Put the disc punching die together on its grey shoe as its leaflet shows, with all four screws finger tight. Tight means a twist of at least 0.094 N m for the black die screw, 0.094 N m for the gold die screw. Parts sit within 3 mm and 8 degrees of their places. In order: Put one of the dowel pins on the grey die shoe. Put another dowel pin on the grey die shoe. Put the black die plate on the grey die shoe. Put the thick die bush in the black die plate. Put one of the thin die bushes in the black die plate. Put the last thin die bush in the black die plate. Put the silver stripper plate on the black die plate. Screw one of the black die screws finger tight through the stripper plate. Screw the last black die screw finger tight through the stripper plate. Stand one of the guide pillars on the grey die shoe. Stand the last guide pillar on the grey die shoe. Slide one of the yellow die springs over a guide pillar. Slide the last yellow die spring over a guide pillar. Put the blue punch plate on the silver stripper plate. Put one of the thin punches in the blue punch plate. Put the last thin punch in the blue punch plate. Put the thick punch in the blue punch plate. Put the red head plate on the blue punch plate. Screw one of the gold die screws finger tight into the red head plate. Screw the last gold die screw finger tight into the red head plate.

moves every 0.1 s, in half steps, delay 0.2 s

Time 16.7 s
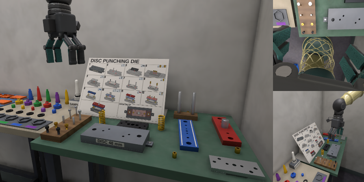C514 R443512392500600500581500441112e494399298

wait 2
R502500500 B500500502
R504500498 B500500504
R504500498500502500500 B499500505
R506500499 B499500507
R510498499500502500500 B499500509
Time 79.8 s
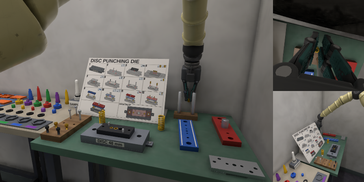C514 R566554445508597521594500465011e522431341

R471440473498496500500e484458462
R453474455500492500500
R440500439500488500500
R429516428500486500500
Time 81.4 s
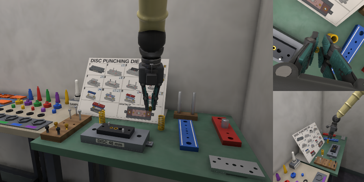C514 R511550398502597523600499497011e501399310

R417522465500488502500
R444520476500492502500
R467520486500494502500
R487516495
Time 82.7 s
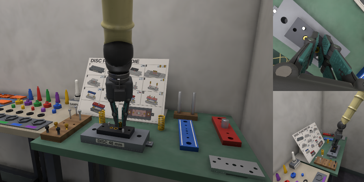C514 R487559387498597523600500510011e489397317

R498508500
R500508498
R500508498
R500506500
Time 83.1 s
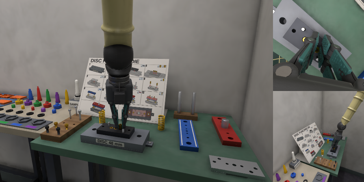C514 R487561388498597523600500510011e489398319

hold
hold
R498500500500500500510
R498500500500500500507
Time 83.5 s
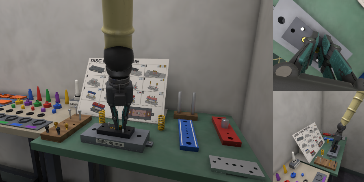C514 R487562388498597523600500510011e489398320

hold
R500500500
hold
hold
hold
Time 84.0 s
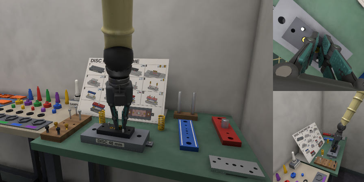C514 R487562388498597523600500510016e489398320

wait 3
R498490500
R500476500
R502462498
R509456495500502500500
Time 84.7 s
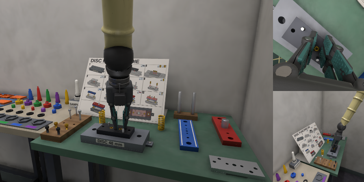C514 R487561388498597523600500510018e489398319

R524470486498516500500
R542488480496534500540
R562502470494550501540
R579510460492562501540
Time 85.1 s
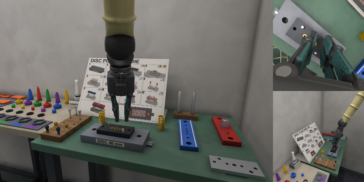C514 R490554386499597523600500505018e489395310

R590512453492568501530
R594514454492570501500
R592514454492570503500
R594514452491572505500
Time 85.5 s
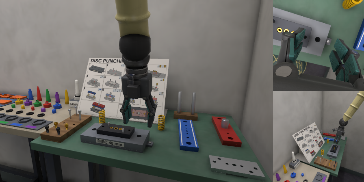C514 R508555377507599516590501457075e484394312

R594512452493572505500e516512516
R592512454493570505500e522514517
R592514454495570506500e528518519
R594514454495570506500e532520518
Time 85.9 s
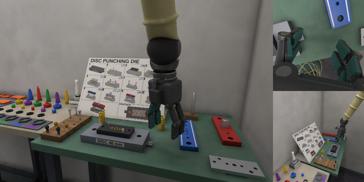C514 R526558367508599508561501421074e487395314

R594514452495572508500
R590512453497570508500
R583512459499562506500
R570510465500552504500
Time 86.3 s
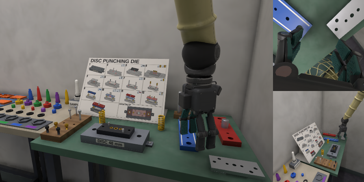C514 R548561356503600501506501400074e498401317

R547510477500536502500
R526512487500522500500
R511510493500510500500
R502508498
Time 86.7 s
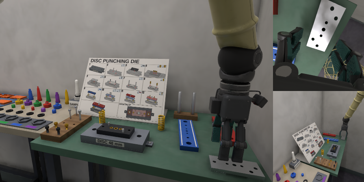C514 R560563349500600501474501403074e504404317

hold
hold
hold
R498512498
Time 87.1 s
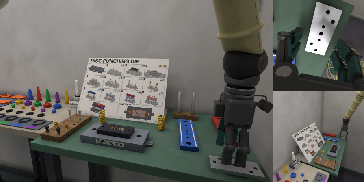C514 R562565348500600501470500405074e505405318

R500526496498500498500
R500536498
R498536500
R498526500
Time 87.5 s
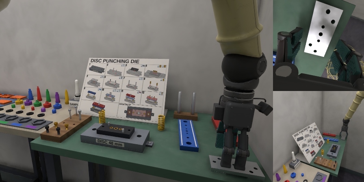C514 R562568348501600500470500405074e507407320

R498514500
R500504500
hold
hold
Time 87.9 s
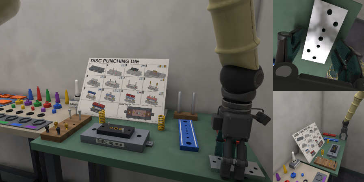C514 R562574348501600500470500405074e510410323

hold
R498500500500500500460
R498500500500500500460
R498498500500500500460
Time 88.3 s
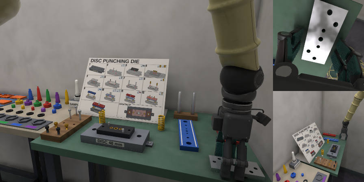C514 R562574348501600500470500405074e510410323

R500498500500500500460
R500498500500500500490
R500498500500500500490
R498498500500500500490
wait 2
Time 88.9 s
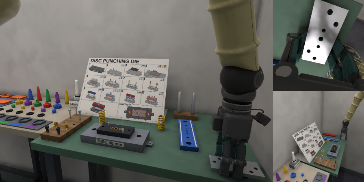C514 R562574348501600500470500405056e510410323

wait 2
R500486500
R498472502
R487460505
R473452511
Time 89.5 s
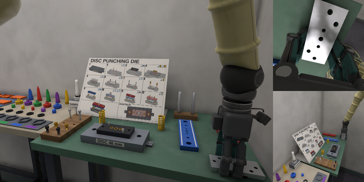C514 R562572348500600500470500405056e509409322

R449460523
R426474532
R409482538
R403480544e430480518
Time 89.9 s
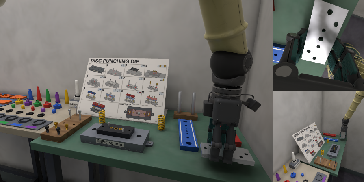C514 R554565352501600500470500405056e501404321

R398478545e424480518
R398476545500500500500e420482515
R398478545e418486513
R398478545e416488511
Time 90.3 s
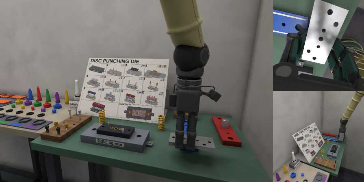C514 R531561363501600499469500405056e481399328

R398478545e415490509
R399478543e415492507
R401478543e413494503
R400478545500502500500e415496501
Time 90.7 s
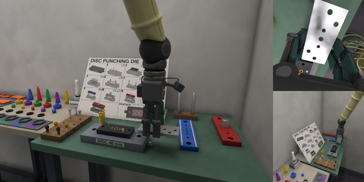C514 R509557373501600499469500405056e461397330

R400478545e418498499
R407480542e422502498
R422488536
R441498528
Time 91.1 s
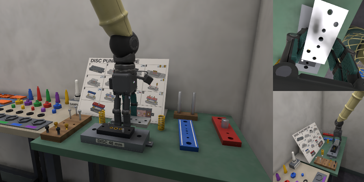C514 R490554382502600499468500405056e447396331

R466510518
R485520508
R496518504
R498508500
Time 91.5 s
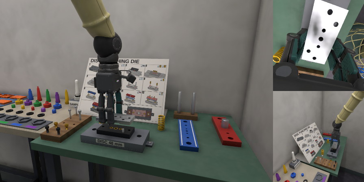C514 R480555387501600499469500405056e437398333

R498500500500500500500
hold
R500496500
hold
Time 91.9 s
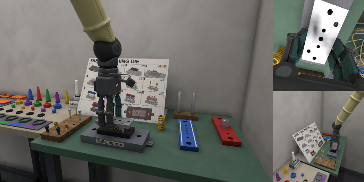C514 R479558387501600500469500405056e439399335

hold
hold
R500498500
R502500500
R504502500
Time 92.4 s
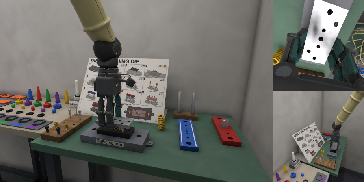C514 R479558387501600500469500405056e439399335

R504504500
R502506500
R500506500
R498506500
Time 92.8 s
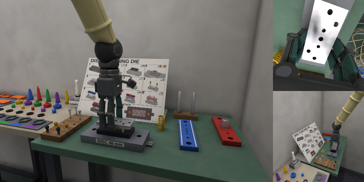C514 R480559387501600499469500405056e440400336

R498506500
R500508500
R500496500
hold
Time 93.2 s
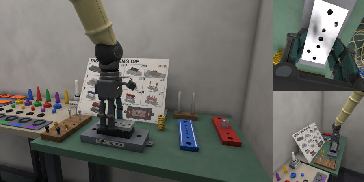C514 R480560388501600500469500405056e441400337

hold
hold
hold
hold
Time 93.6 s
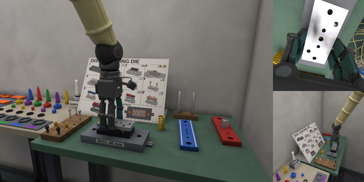C514 R480560388501600500469500405056e441400337

R500492498
R498488498
R498488500
R500490500
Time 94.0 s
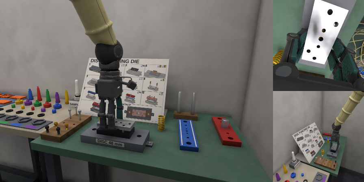C514 R480559387501600500469500405056e440400336

hold
hold
hold
R498498500
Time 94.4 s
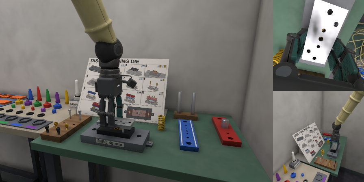C514 R480559387501600499469500405056e440400336

R496500502
R496504502
R496506500
R498506500
R500504500
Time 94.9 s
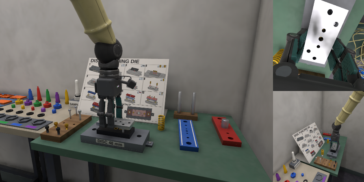C514 R480560388501600499469500405056e440400337

R500504500
R498506498
R498506498
R500504500
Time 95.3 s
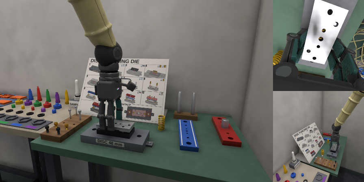C514 R480561388501600499469500405056e441401338

R500502500
hold
hold
R500496500
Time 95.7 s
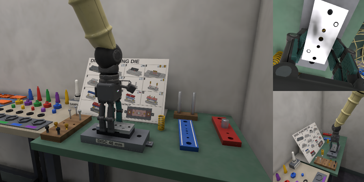C514 R480563388501600500469500405056e442402339

hold
hold
hold
R498500500500500500512
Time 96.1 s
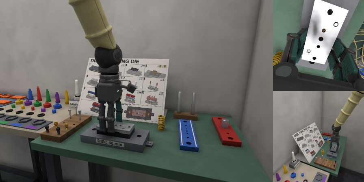C514 R480563388501600499469500405056e441402339

hold
hold
R500500500500500500500
hold
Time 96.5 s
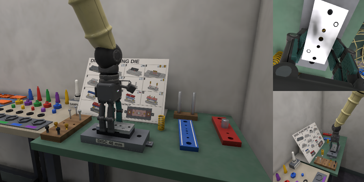C514 R480563388501600500469500405056e441402339

hold
hold
hold
R498488500
R498476498
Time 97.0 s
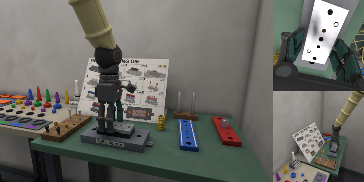C514 R480563388501600500469500405068e441402339

R496460498
R492452499498494500500
R482464500498466500500
R472482501500438500463
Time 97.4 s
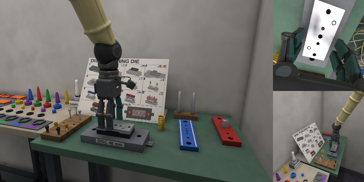C514 R479558388501600500469500405068e439400335

R464496500500420502500
R458500499500414502500
R454502497500412500500
R454502499500412500500
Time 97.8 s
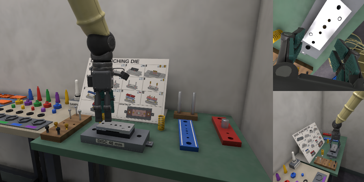C514 R473553388501600499516499401068e443395328

R456502499500414500500
R456502499500412502500
R454502499500412502500
R454504499500412502500
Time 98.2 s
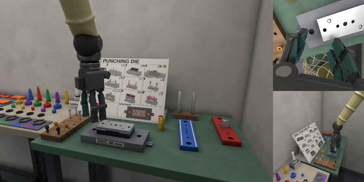C514 R464554388502600500568499427045e449394326

R456504499498414500500
R456502499498414500500
R456502499500414502500e552508506
R456502497500412502500e555510508
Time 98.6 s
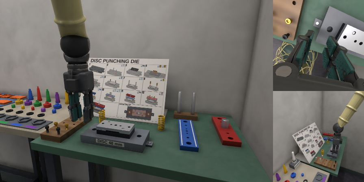C514 R454555387502600500599498485031e457394326

R456504497500412502500e549514511
R454504499500412500500e546516517
R454502499500414500500e548518519
R458502499498416502500e546520521
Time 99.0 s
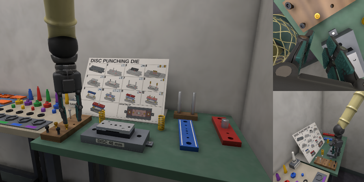C514 R443556387501600500583499556031e469397328

R464506500498430502500e538522524
R472510501500446502500e528520523
R484510500500472500500e512512515
R494508499e503506508
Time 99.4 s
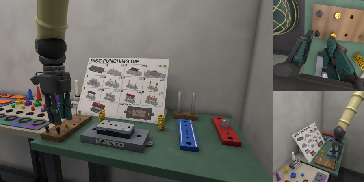C514 R435557387501600500539500592031e477401333

R498504500e502502502
R500502500500500502500e502500500
hold
hold
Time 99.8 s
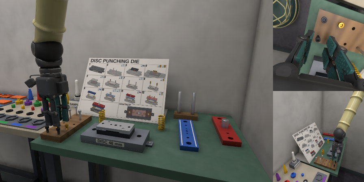C514 R433558387501600500531500595031e477402334

R498508498
R496518496
R498526498
R498526500
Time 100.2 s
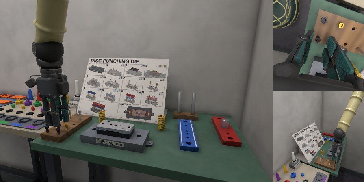C514 R433559387500600500531500595031e477402335

R500518500
R500510498502500500500
hold
hold
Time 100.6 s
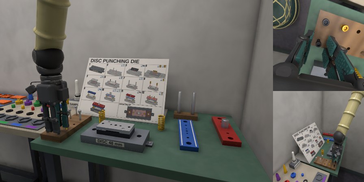C514 R433564387500600500531500595031e473404339

hold
hold
R500500500500500500469
hold
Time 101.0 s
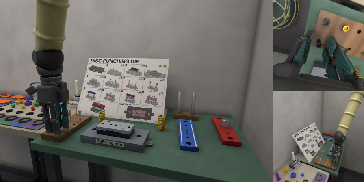C514 R433565387500600501531499595031e473404339

hold
hold
hold
hold
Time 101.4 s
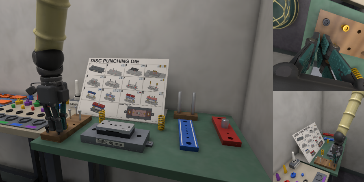C514 R433565387500600501531499595007e473404339

hold
hold
R500486500
R500472500
R500452500
